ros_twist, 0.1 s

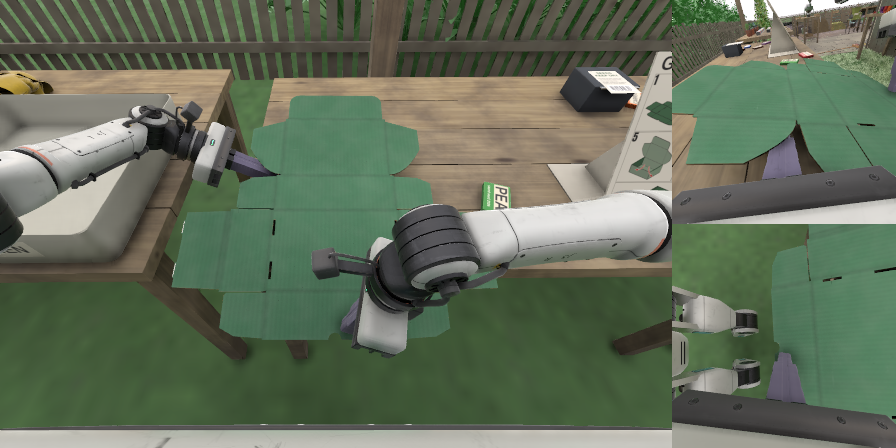R 296 -23 795, 5 24 -97, 98 -20 0, 0. L 605 115 818, 1 -87 -50, -100 -2 0, 0. Base. Head 0 53. Camera 145 0 1261, 60 0 -80, 0 -100 0

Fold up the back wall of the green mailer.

right_twist: {linear: {x: 0.053, y: 0.000, z: 0.127}, angular: {x: 0.15, y: -0.07, z: -0.38}}
right_gripper: {position: 0.000}
left_twist: {linear: {x: 0.000, y: 0.000, z: 0.000}, angular: {x: 0.00, y: 0.00, z: 0.00}}
left_gripper: {position: 0.000}
cmd_vel: {linear: {x: 0.000, y: 0.000}, angular: {z: 0.00}}
head: {pan: 0.00, tilt: 0.00}
